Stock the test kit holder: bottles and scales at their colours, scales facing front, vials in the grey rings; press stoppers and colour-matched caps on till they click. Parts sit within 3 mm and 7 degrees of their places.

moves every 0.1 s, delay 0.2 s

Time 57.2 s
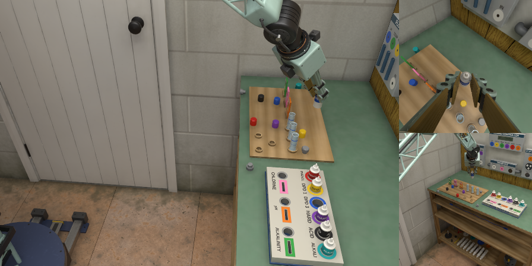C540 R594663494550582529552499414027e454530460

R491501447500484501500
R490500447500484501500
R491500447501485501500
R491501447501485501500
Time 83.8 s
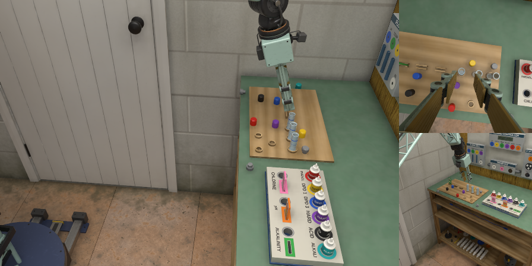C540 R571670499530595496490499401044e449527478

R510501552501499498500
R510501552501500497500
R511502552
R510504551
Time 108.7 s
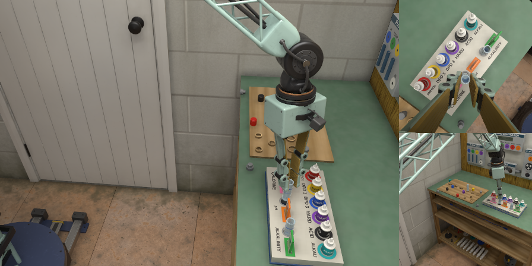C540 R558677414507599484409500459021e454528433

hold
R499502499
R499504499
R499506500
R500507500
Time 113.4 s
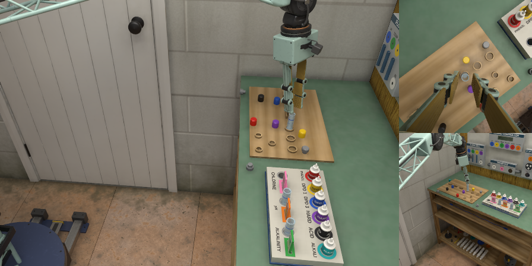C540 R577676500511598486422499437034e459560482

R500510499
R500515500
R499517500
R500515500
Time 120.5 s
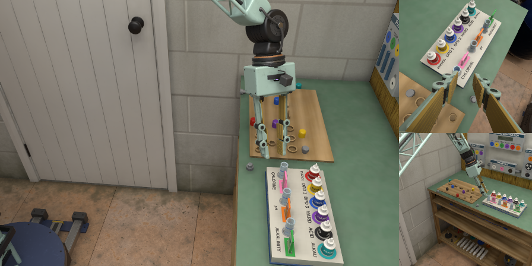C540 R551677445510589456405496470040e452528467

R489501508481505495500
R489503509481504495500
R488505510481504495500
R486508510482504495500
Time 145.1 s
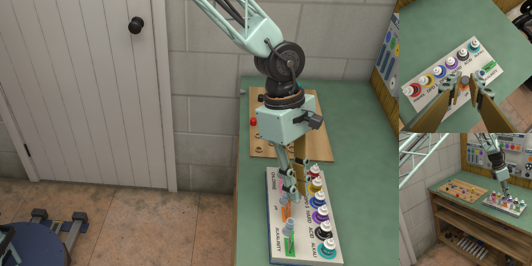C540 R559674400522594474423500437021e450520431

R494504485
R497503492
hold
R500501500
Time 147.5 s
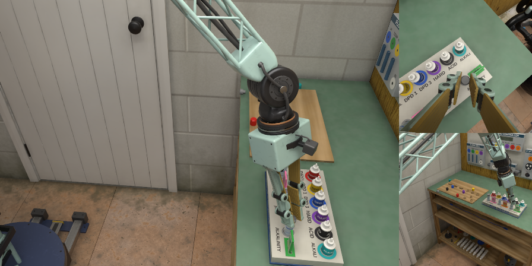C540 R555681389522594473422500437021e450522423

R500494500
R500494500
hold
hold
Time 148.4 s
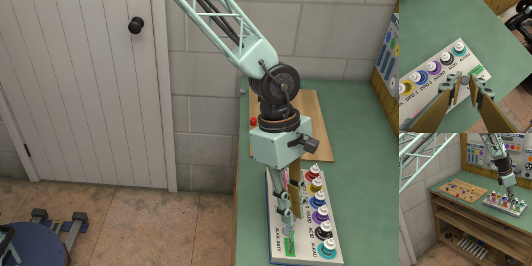C540 R555680389521594474422500437021e450521422

R500502500500500500509
hold
hold
hold
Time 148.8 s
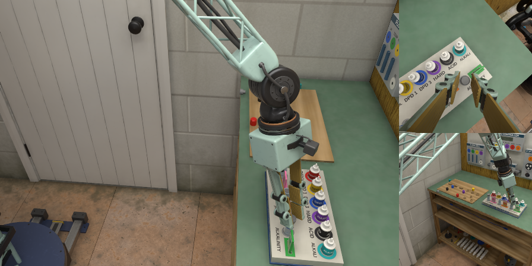C540 R555681389521594474422500437032e450522422

R500495500
R499489502
R499484512
R498483524
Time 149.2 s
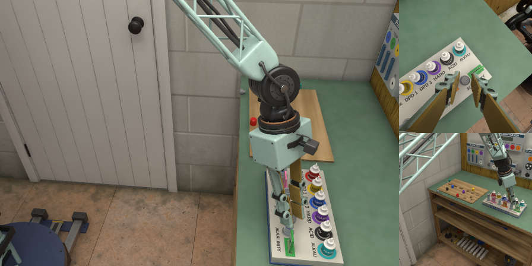C540 R555680389521594474422500437031e450522422

R497486538
R495491547
R495495552
R495497553
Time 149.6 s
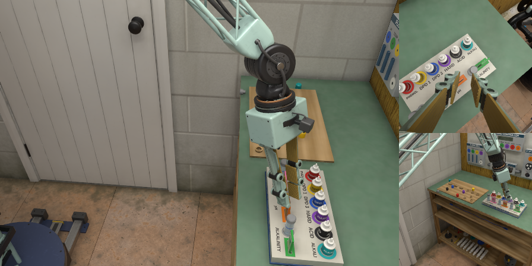C540 R553673402522594474423501437031e447516429

R495500553
R495501553501499501509
R495500554501498500500
R495499554501496499500
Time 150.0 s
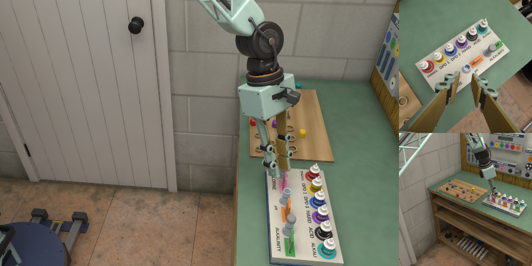C540 R551673425522594474423500437031e446513443

R495500554501495498500
R494500553500494497500
R495500554500492497500
R495500554500491497500
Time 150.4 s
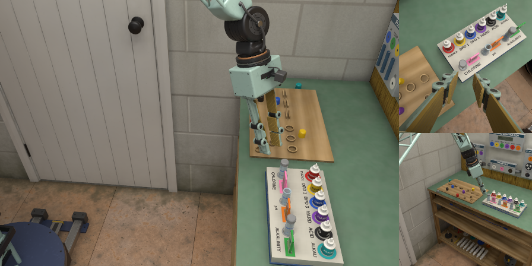C540 R549672449526593475426502432040e444511457

R495501553500490496500
R494501553500489495500
R495499554500489494500
R495499554499489494500
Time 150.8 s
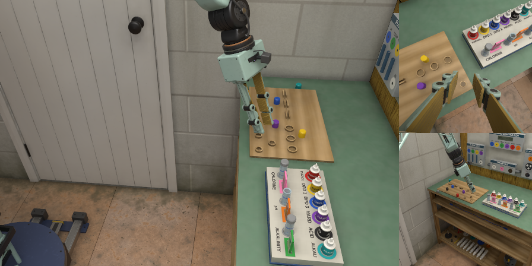C540 R546672473535591477437505423040e440508471

R494500554498488494500
R495500554498488494500
R495500553497488494500
R495500553497488493500
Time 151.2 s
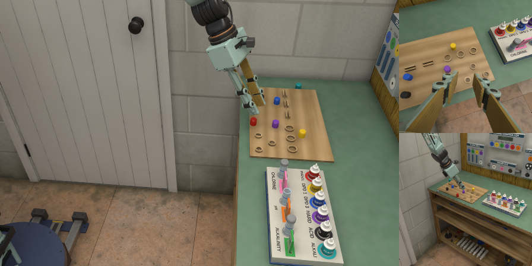C540 R544672497546587482452507413040e435507485

R495500554497489493500
R495500554496489493500
R496500554496490493500
R496502553496491493500
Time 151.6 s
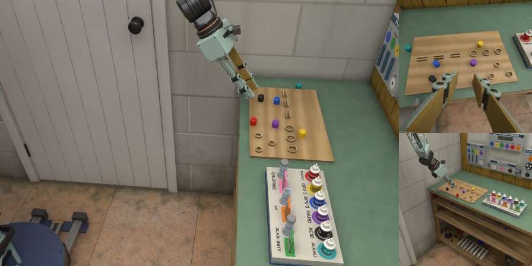C540 R541672520557581486468506405040e431508500

R496506553497491494500
R495511552497492494500
R496519546497493495500
R497526539498495496500
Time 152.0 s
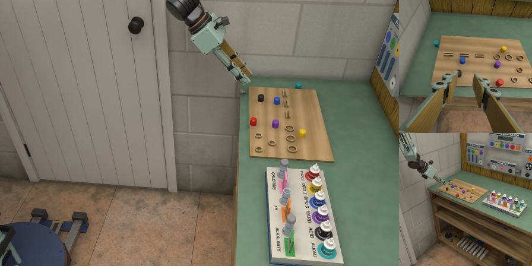C540 R539674544566574489482502402040e426514515

R498528524499497497500
R499524512
R500517504
R500511501
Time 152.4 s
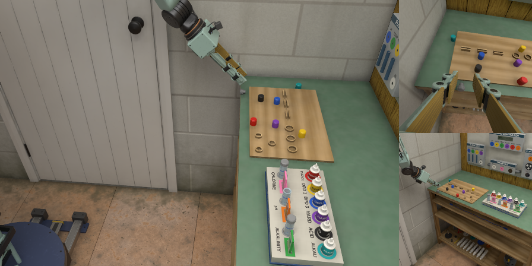C540 R537685558570571490487499401040e425526527

R500504500
hold
hold
hold
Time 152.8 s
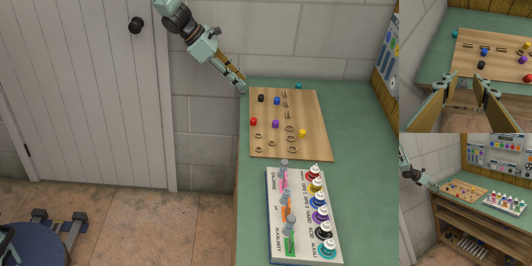C540 R538689559570570491488500401040e426530529

R501506501
R501511502
R501518502500501500500
R500520500
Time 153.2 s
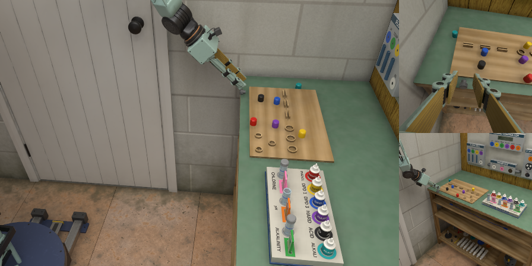C540 R538690559570571491488500401040e427531529

R500518500
R500511500
R499506500
R500504500
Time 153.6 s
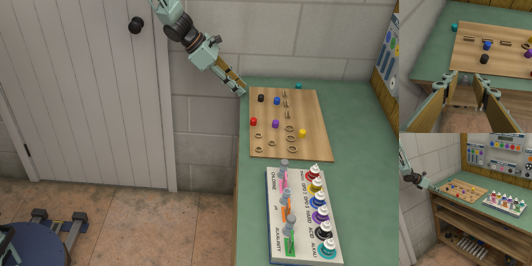C540 R538698559570571490487500401040e428537531

hold
hold
R500500500500500500461
hold
hold
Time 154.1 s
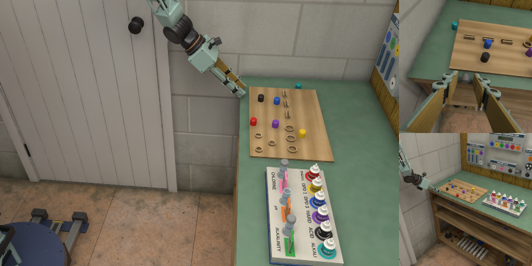C540 R538699559570571490487500401040e429539531

hold
hold
hold
R500499500
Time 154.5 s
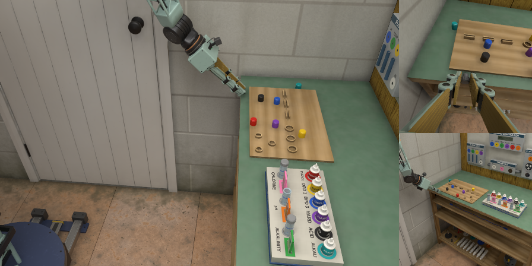C540 R538699559570571490487500401021e429539531

R500494500
R500487500
R500476497
R500467493
R502461483499500501500
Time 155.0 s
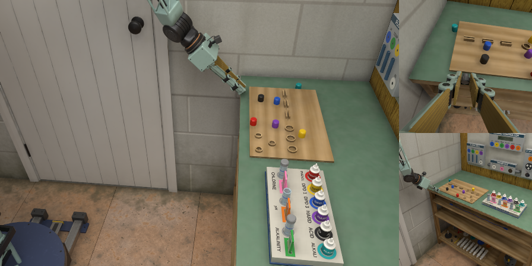C540 R538696559571570491487500401021e428536530

R504462473498499502500
R506470462494497505500
R507478455490495507500
R507487453487495509500
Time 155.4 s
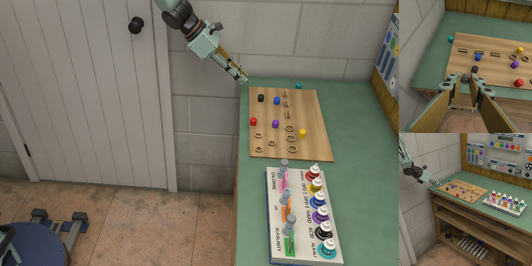C540 R539681552570571491488499401021e426522523

R507494455486494509500
R506498459486493509500
R506500461486493510500
R505500463487493510500
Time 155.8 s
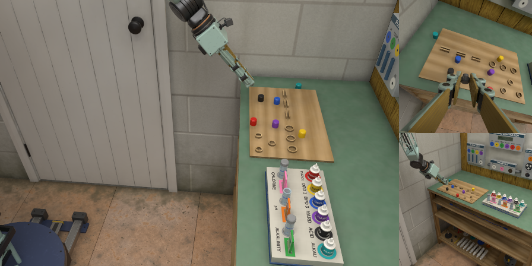C540 R542674533563576485499481402021e428514511

R505500465487493510500
R504501467487493510500
R504501467488493510500
R505500468488492511500
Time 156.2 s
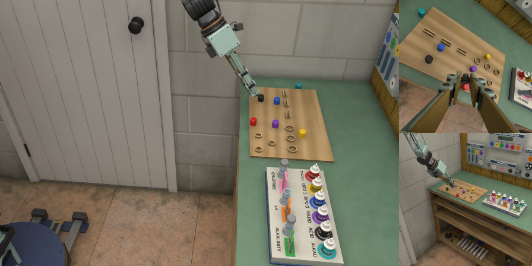C540 R544673517553581476515463408021e432514504

R505500469488491511500
R504500470488492511500
R504500470489492511500
R504500470489492512500
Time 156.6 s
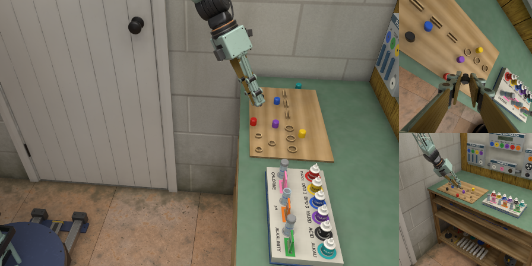C540 R546674503543584468533452419021e436516498

R505500469489492512500
R504500470490491512500
R504500470490491511500
R505500470490492512500
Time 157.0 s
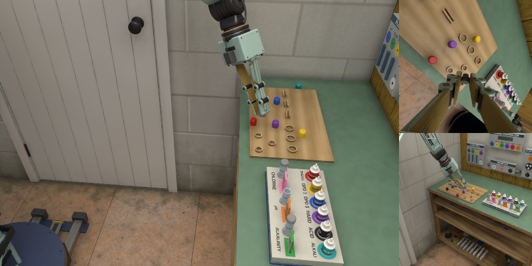C540 R548674489532585459552448432021e441520493

R504501470490492513500
R504501470491492513500
R504499469491492512500
R504500469492492513500
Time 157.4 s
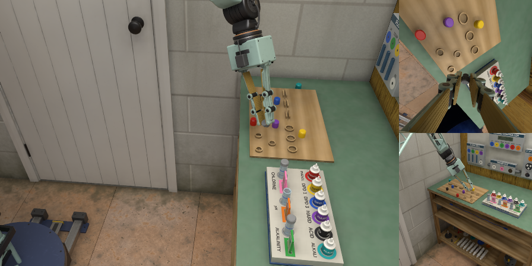C540 R550674476522585451570452447021e446527488

R505500467492492513500
R505501466492492513500
R505501466492492513500
R506500464492492514500
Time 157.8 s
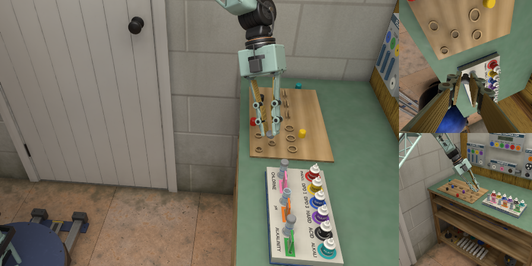C540 R552674462511582444584462462021e451534483

R506500462493492514500
R506501459493492514500
R506501456493492514500
R506503454493493513500
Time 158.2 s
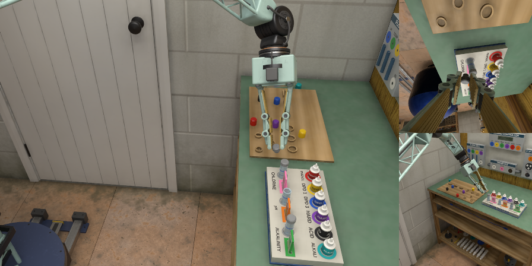C540 R554674446501578437595479476021e456545476

R506504453494494511500
R506506461496496507500
R505507472
R503507485
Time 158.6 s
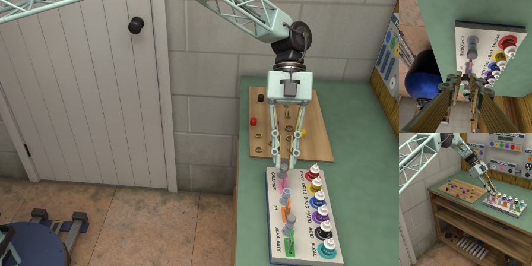C540 R557675426492572431599498487021e461556467

R501505493
R500503498
R500501500
hold
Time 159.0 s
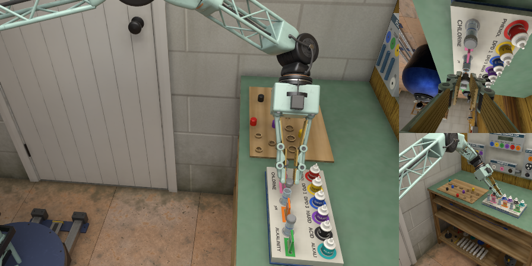C540 R558677418492571430599500488021e463561463

hold
R500502500501500500500
R499503500
R499505499501500500500
R500507500
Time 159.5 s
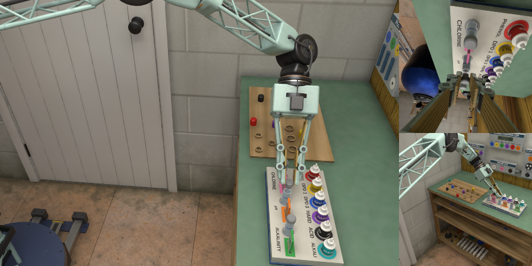C540 R558678418492571430599500488021e463560463

R501508500
R500507500
R500506500
R500507500
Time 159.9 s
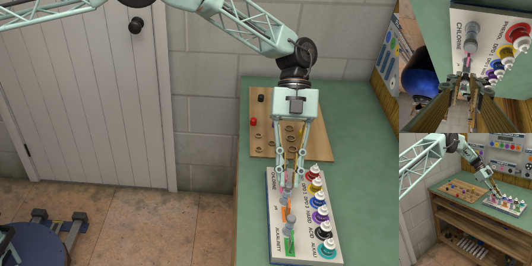C540 R558681418492572431599500488021e463562462

R500509500
R500510500
R499512501
R499513500
